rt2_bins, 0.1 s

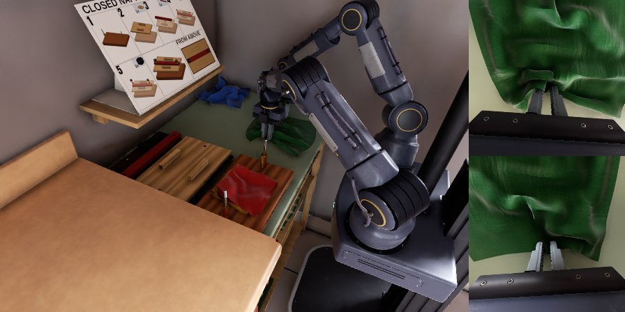R 487 -336 14, 0 -5 -100, 100 4 0, 12. L 488 -151 15, 0 0 -100, -99 15 0, 13. Base. Camera 161 797 680, 35 -71 -61, -89 -45 1

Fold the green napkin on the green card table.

0 127 128 128 129 128 128 236 128 128 128 127 127 128 238 128 128 128
